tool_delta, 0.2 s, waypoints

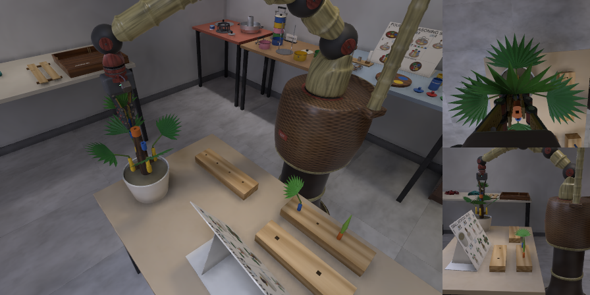R -327 495 746, -1 100 0, 77 1 63, 12. Camera 827, 0 64 77, 100 0 0

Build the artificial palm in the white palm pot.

R500500506500499499496
